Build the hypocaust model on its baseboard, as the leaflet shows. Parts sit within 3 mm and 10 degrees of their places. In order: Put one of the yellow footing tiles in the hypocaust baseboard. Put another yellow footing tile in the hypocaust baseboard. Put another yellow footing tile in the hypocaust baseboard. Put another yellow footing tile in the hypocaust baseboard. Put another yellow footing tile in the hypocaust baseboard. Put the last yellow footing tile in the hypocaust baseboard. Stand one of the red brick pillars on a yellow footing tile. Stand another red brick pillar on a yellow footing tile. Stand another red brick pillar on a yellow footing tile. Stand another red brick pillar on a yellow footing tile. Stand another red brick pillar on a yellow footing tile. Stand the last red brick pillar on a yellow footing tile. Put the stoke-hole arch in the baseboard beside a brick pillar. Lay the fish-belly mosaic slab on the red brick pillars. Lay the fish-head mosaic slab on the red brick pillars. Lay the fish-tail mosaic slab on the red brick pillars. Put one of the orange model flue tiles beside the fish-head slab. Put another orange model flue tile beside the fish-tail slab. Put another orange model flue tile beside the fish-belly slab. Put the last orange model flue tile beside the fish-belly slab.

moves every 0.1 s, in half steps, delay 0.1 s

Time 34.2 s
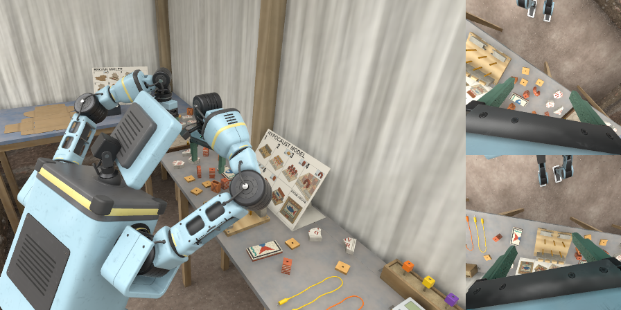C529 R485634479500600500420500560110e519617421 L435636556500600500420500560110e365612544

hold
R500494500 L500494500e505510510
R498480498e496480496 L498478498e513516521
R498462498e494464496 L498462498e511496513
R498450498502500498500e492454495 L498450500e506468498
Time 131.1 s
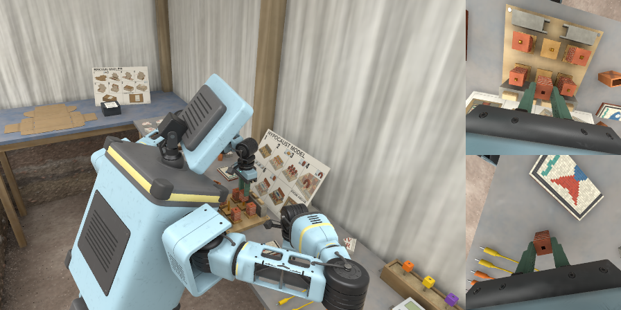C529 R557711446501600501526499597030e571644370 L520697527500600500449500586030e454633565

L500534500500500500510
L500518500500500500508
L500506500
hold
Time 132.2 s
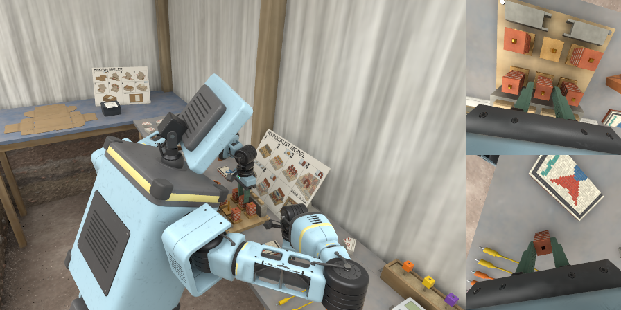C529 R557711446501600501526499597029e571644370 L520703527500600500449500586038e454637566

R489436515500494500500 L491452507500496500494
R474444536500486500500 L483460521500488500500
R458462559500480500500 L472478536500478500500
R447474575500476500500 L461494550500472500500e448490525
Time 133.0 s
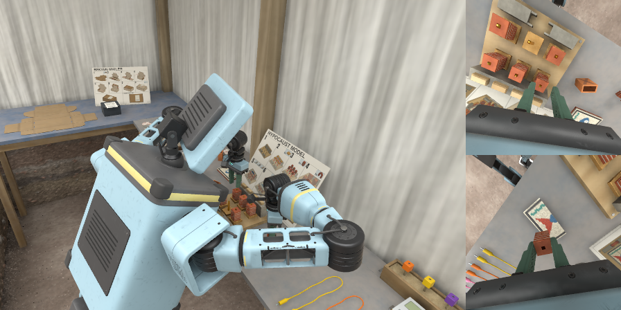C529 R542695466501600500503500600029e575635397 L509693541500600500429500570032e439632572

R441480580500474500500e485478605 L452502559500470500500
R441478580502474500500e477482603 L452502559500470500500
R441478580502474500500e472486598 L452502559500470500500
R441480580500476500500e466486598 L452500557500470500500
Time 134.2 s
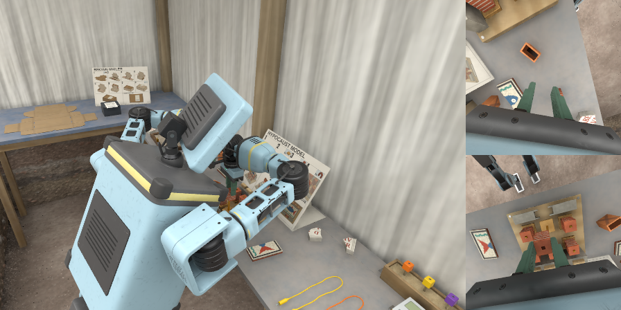C529 R506686516500600499451501587029e553630456 L478694580500600500400500509032e401636578

L454502557500470500500
L459504551500472500500
L465508542500476500500
L476512530500486500500
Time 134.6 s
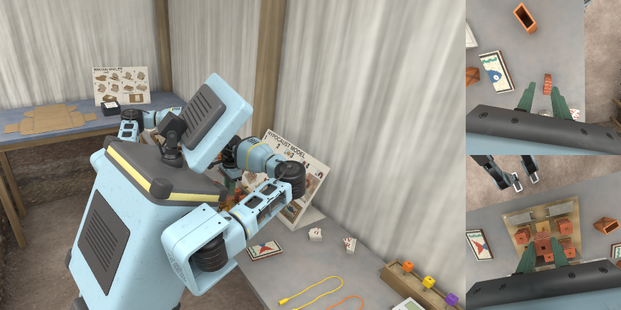C529 R505688518500600500450500586029e552631457 L468695591500600500401500487032e393638577

L485514517500494500500
L493508508
L498502502502498500500
hold
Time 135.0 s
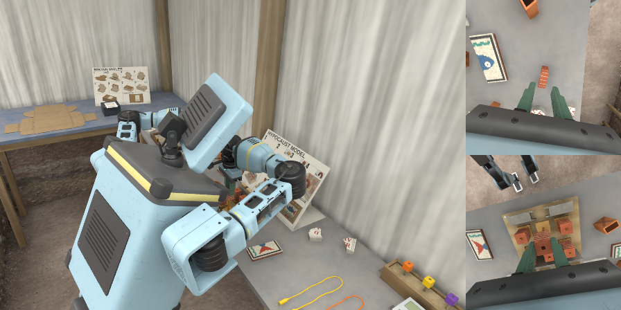C529 R505688518500600500450500586029e552631457 L464697596500600500402500480032e390640576

L500500500500500500500
hold
hold
R498510500 L502516498e504496502
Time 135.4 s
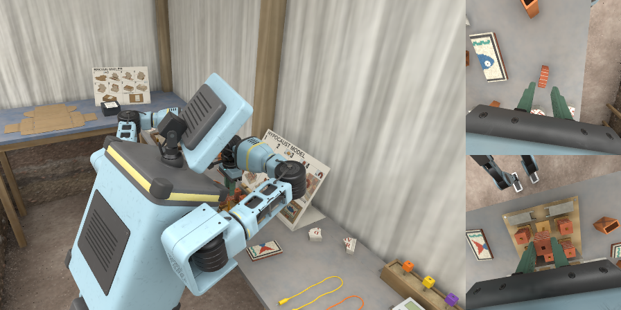C529 R505688518500600500450500586029e552631457 L464697596500600500402500479032e390640576

R496520500 L502532498
R498526500 L500548498
R500528500 L500556500500500500478
R500544500 L500546500
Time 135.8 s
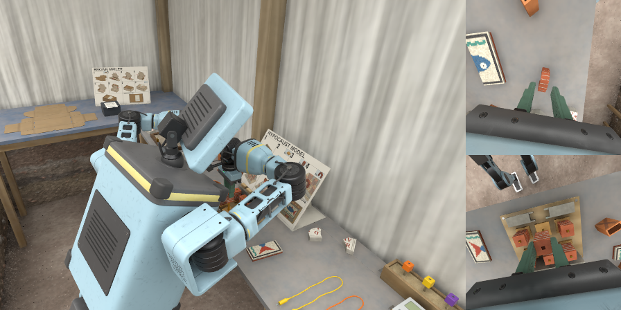C529 R504691518500600500450500586029e552632457 L465703596500600500402500479032e390641576

R500558500 L500528500
R500550498 L500514500
R500534500500498500510
R498518500500498500509
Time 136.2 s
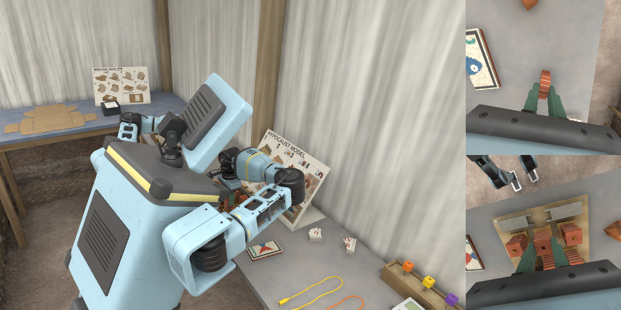C529 R504701518500600501450499587029e553638458 L465709596500600501402501479018e391642577

hold
hold
R502500502
hold
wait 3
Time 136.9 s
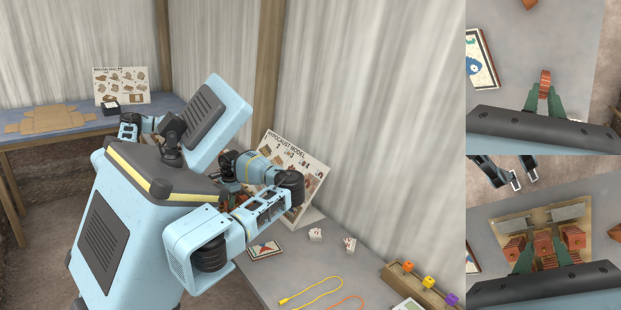C529 R504703517500600501449499586038e553639458 L465709596500600501402501479018e391643577

R502500504
hold
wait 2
R502486502 L500506500
R502470500498502500534 L500496500
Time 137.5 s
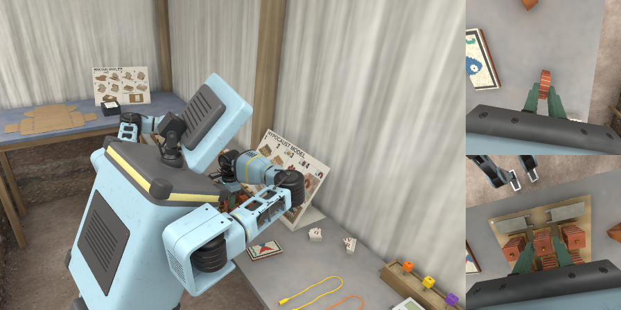C529 R504703518500600501449499586038e553639458 L465709596500600501402501479018e391643577

R509456493498508500500 L500476500
R517450479500514500500 L500454498
R533466452500524500500e535470452 L503446488500498500500
R551488431500536500500 L508450476500496500500
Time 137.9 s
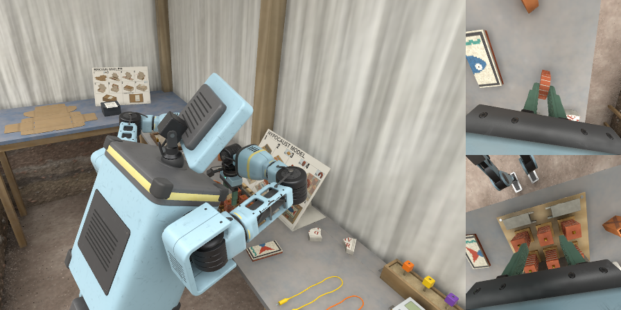C529 R506695516500600500454500589069e554635456 L465704596500600500402500479018e390641576

R561502418500542500500 L517464459500496500500
R564506414500542500500 L524474443500494500500e512484503
R564504412500542500500e527494448 L524480433498494502500e518482501
R564504412500544502500 L525482429498494500500
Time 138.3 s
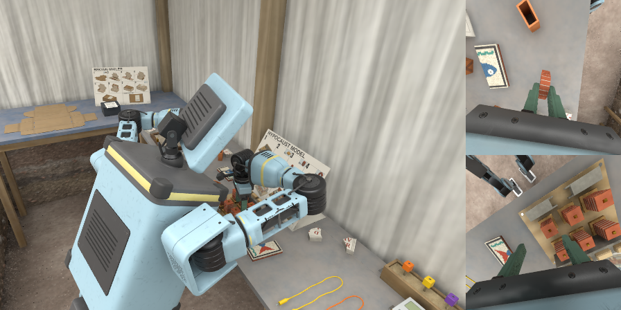C529 R518694499501600501481499598072e566632438 L468696588501600501403501476018e391638576

R566506410500544502500 L525486429500492500500
R566502412500542500500 L529480428500492500500
R564504412498542500500 L527484428500492502500
R564504414498544500500e514506385 L527484430500494500500
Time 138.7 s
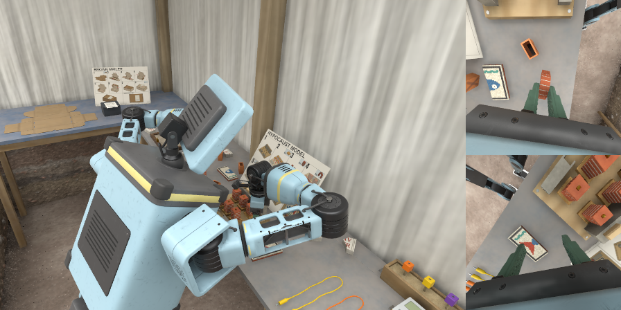C529 R532695480500600501514499599072e574633415 L473692572500600500404500471018e396636577

R566504412500544500500e504506382 L527482430498494500500
R566504412500542500500e496512381 L527482428498494500500
R564506412498542500500e487518385 L527484428500492500500
R564504412498542500500e479520388 L527484430500492500500
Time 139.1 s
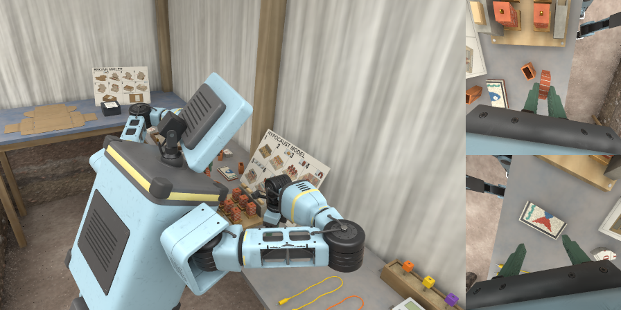C529 R546696461500600501545499589072e575635389 L479688557500600500406500466018e405631577

R564504414500544500500e471522390 L527484430498494500500
R564504412498544500500e465526397 L527486428498494500500
R564504412498542500500e460526405 L527490428500492500500
R566504412500542498500e454524413 L527494428500492500500
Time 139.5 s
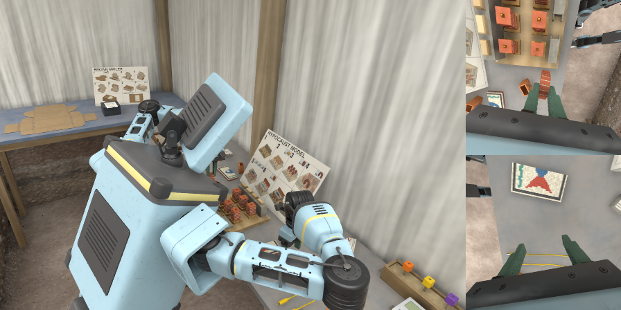C529 R560696442500600500572500570072e568640365 L485685541500600500408500461018e416626576

R566504412500544498500 L527498428500494500500
R564504412498544500500 L527500430500494500500
R564506412498542500500 L525504431498494500500
R564504414498542500500 L522510437498492500500e558488478
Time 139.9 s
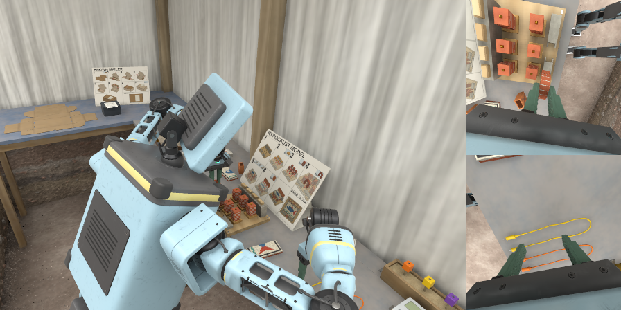C529 R574697423500600501590500543072e557645347 L491684526500600501410500456018e430623573

R564504414500542500500 L517526451500492500500e549496481
R564504414500544498500 L514542465500494500500e541512489
R564504412498544498500 L507550478500496500500e530520494
R566502414498542500500 L505550488500496500500
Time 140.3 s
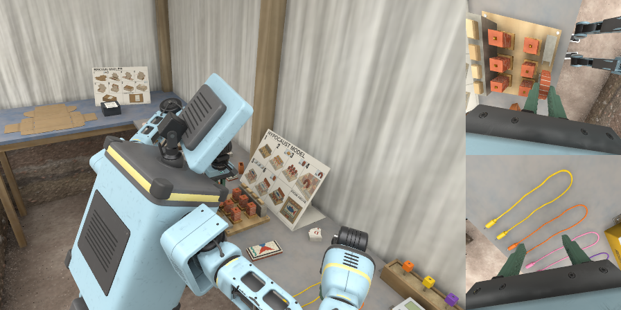C529 R588698404500600501599500512072e548649338 L495689514500600501413500451018e442623569

R564504414500542500500 L502538494
R564504412500542498500 L500522498
R564504410498544498500 L500510500
R564504412498544500500e502506502 Le502502500
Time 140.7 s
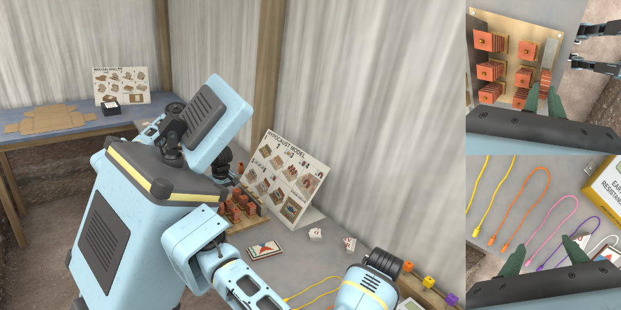C529 R602699385500600501598500480072e544651334 L495698513499600500414500450018e445626568

R564506414498542500500
R566504416498542498500
R566504414498542498500
R564504414498542500500
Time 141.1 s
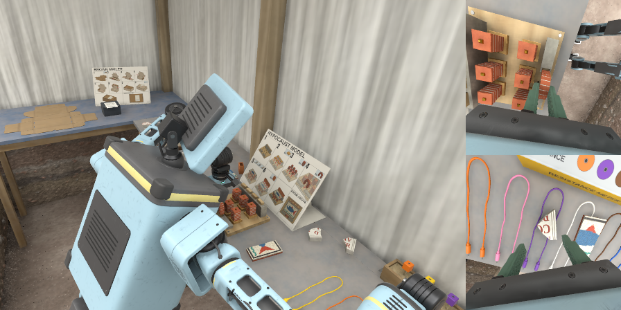C529 R616700366500600500586500449072e545651335 L495698513500600501414500450018e445627568

R561504418498542500500
R557506426498540498500 L500500500
R542512447498528498500
R526516470498514498500
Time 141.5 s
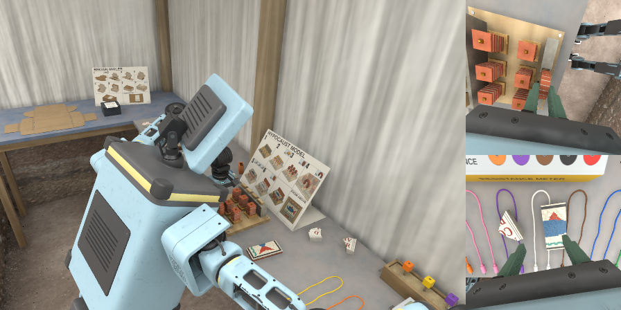C529 R629701348499600500566501425072e552648342 L495698513500600501414500450018e445627568

R513512489
hold
R502500500500500500500
hold
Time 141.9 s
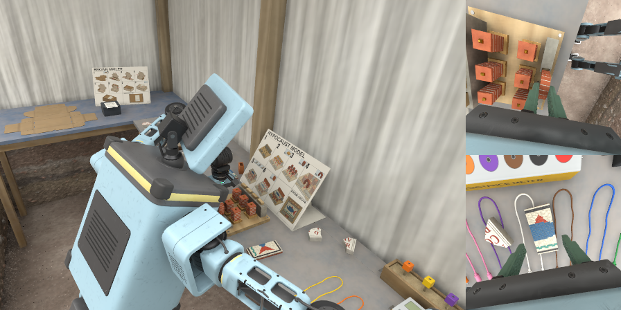C529 R632704344500600500561500421072e555648345 L495698513500600501414500450018e445627568

R500500502
hold
hold
hold
